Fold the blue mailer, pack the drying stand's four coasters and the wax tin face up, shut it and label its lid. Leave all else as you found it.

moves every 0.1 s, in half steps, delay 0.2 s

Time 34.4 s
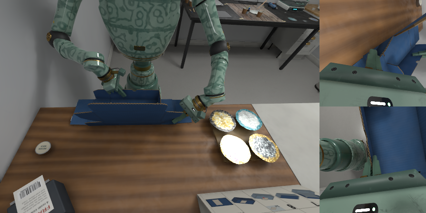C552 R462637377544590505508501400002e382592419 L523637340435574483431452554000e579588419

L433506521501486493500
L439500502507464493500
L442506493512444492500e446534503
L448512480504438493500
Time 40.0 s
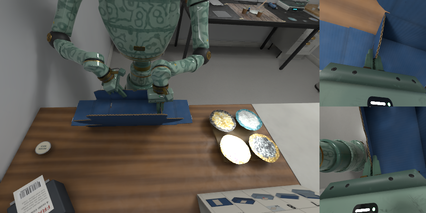C552 R463637377545589504508500400002e382593419 L507640352506596472401502486003e558596416

L502516504484492499500
L503520503
L504518501
L504520501
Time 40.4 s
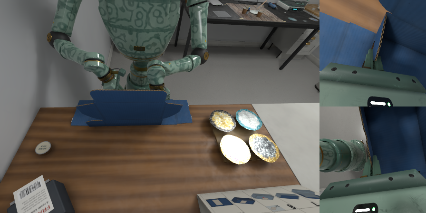C552 R463637377545589504508501400002e382593419 L506643353512590459403501475003e557599420

hold
L504520501501500499500
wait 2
Re515512511
Re527524524
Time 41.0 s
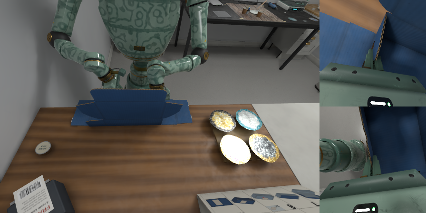C552 R463638377545589504508500400002e382593419 L506643353512590457403501475003e557599420

Re536530529
Re528522523
hold
hold
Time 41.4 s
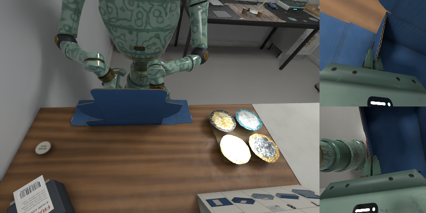C552 R463637377545589504508500400002e387597424 L506643353512590457403501475003e557599421

hold
R500500500503500500527 L501520501501498499490
R497494500
R486472498
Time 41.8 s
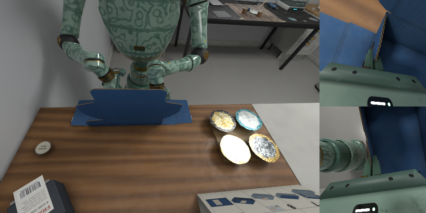C552 R463637377545589504508500400003e388598425 L506643353512590457403501475003e557599420

R476450497
R470438494
R471440493500506500470e468478488
R485458487496534496500e482498517
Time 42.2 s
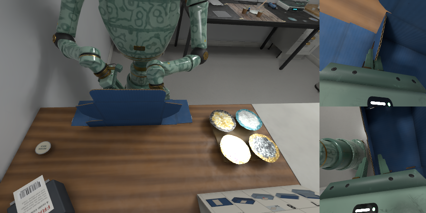C552 R459630377545589504508501400029e385596423 L506643353513590457403502475002e556599420

R499478480491564492500e498520547
R503484473488580489500e513530560
R501480469488584489500e529532558
R500474465488584489500e544534550
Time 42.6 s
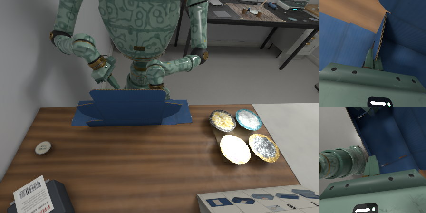C552 R457623374546588486477497403000e381595426 L506643353513590457403502475002e556599420

R497470465488582489500e559536542
R489464461488580489500e574534532
R484458458491578489500e586530521
R478450456492576490500e594522506
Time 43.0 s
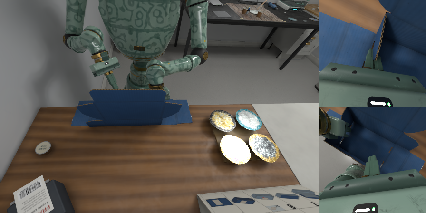C552 R456617367535582454427494432000e389602436 L506643353513590457403502475002e556599420

R468446455494570492500e594514491
R448442459498554493500
R430448467504532498500
R429480492509494505500
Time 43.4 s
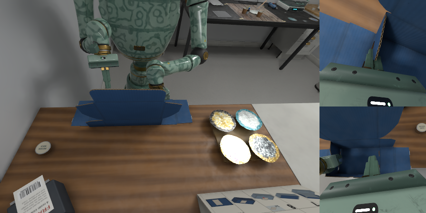C552 R450606358512577438402498478000e407607438 L506643353513590457403502475002e556599420

R439518520515460511500
R453548541516444512500
R468560547513440512500
R480568552513440512500
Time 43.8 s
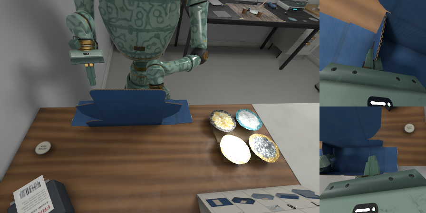C552 R438603358513581443404496473000e408607437 L506643353513590457403502475002e556599420

R484572553513442512500
R489576554512444511500
R492578554512444511500e460484542
R494580557511444512500e471488536
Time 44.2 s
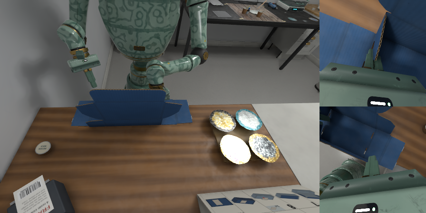C552 R432619370527589463428493431000e390603446 L506643353513590457403502475002e556599420

R497576548509448511500e479490524
R500548506507468507500e494498489
R506516460503488503500e512504454
R517500440
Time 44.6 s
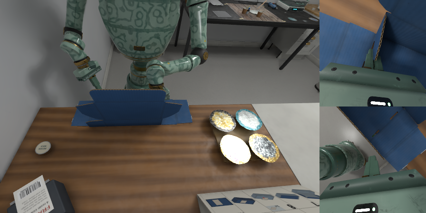C552 R431635381532593481459495409000e382601454 L506643353513590457403502475002e556599420

R527498443
R537498453
R548498462
R558496474e545510468
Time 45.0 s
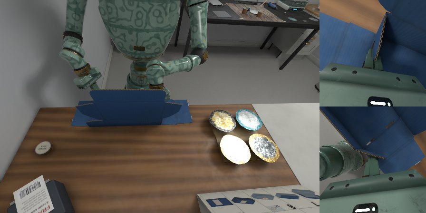C552 R433636371531593482462495408000e386602443 L506643353513590457403502475002e556599420

R566492487e548512476
R567494504e543510488
R560498517e534510501 L501518501501500501500
R547500523e526508510
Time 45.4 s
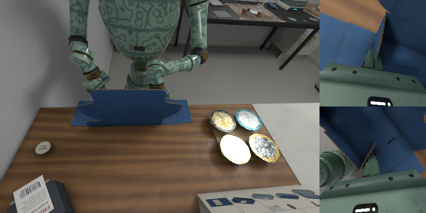C552 R447635366531593482461495408000e395604436 L506643353513590457403502475002e556599420

R535502521501500499500
R521502513
hold
R504502501
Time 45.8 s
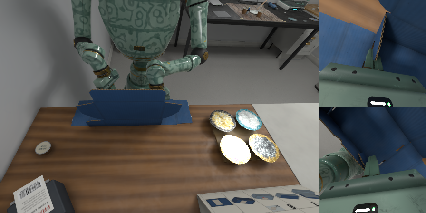C552 R455634369531593482461495408000e401605437 L506643353513590457403502476002e557599420

hold
hold
R500502500
R496500496
R471498479503508500500
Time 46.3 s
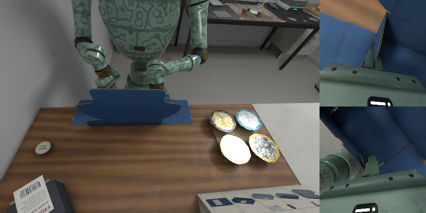C552 R456635370532593482461495408000e401605437 L506643353512590457403502476002e557599420

R440496462504514498500
R406498461503510497500e453486493
R386504462503504494500e441482500
R399510436506508481500e456480477
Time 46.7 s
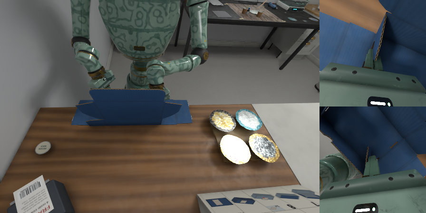C552 R448634365531593482456497410000e398605435 L506643353512590457403502476002e557599420

R428512400512516465500e484478443
R450514379516520455500e505474413
R461514379519520452500e519464398
R482510395517520454500
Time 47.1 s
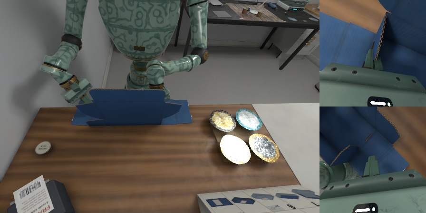C552 R429637350546588486450512414000e390600429 L506643353512590457403502476002e557599420

R504508409518518457500
R520506427515516462500
R537502458509510478500
R549502490504506493500
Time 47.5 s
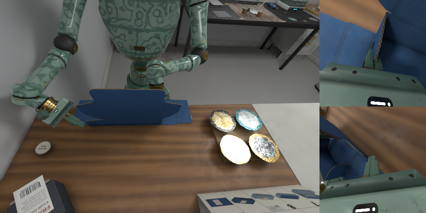C552 R425639331568572489448537423000e395592408 L506643353512590457403502476002e557599420

R542502516
R527502527
R512502535502502504500
R511504539505504507500
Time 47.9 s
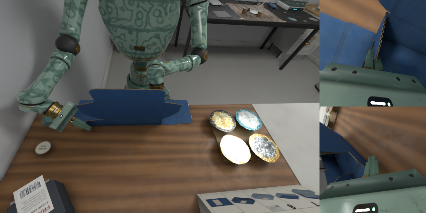C552 R433639327575566488448546428000e399590404 L506643353512590457403502476002e557599420

R512506546508508510500
R517506550508510510500
R527508548509510511500
R536508543508510512500e514526547
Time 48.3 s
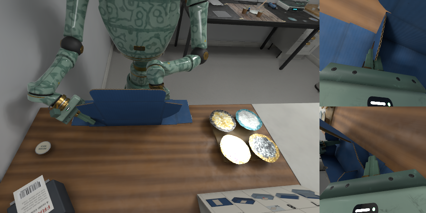C552 R435639335571569487443545431000e398596414 L506643353513590457403502475002e557599420

R547506534506510511500
R555506523508516510500
R560506508513538509500
R559504494513558509500
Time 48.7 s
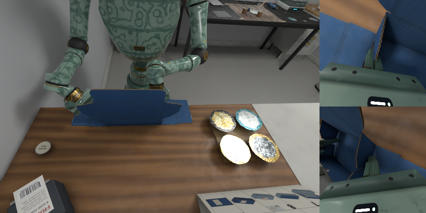C552 R442640345564576485434543438000e400602424 L506643353513590457403502475002e557599420

R555500477505562507500e571516529
R546498466496550504500
R529498467493528502500
R512500478497504500500
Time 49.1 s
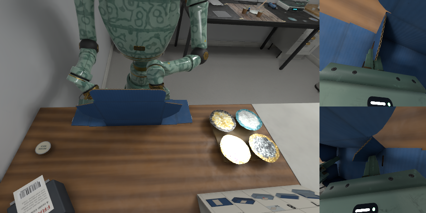C552 R455641343549581467413541471000e410605430 L506643353513590457403502475002e557599420

R490498499497474497500
R474494520497450494500
R463492532497440494500
R458488529497442494500
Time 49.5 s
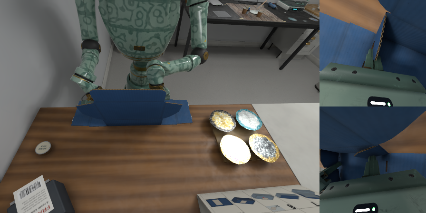C552 R457640340549580465413540470000e413605429 L506643353513590457403502475002e556599420

R440480516498464496500
R422468500500486497500e448484489
R414456482e452480481
R425454473
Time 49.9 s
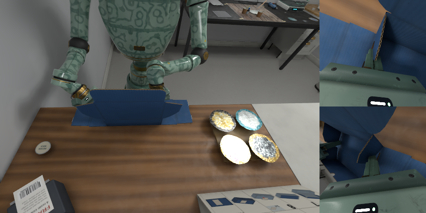C552 R448638346561577484431542441000e400602425 L506643353513590457403502475002e557599420

R456470480
R485490492
hold
hold
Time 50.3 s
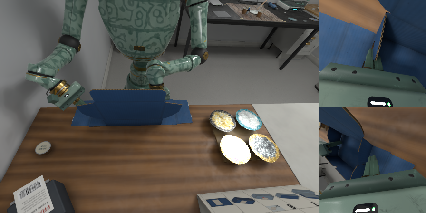C552 R433630342562577484432543441000e392598421 L506643353513590457403502475002e557599420

hold
hold
R501502499
R501502496
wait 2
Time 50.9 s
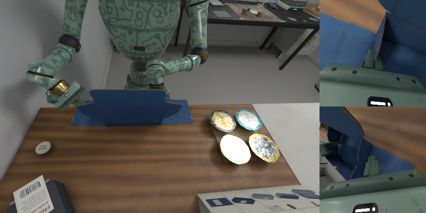C552 R433630342562577484432543441000e392598421 L506643353513590457403502475002e557599420

R499504504500502503530
R485522532497516521500
R469538564495532541500e492530592
R462538581488540549500e500532616
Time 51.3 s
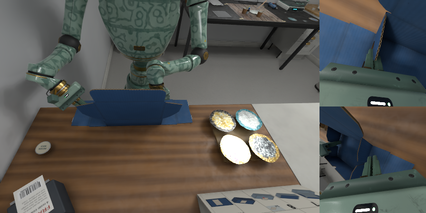C552 R433630343560579483430541442019e392598421 L506643353513590457403502475002e557599420

R459532581483542549500
R457526580476540548500
R457518577468538547500
R456514573458538540500
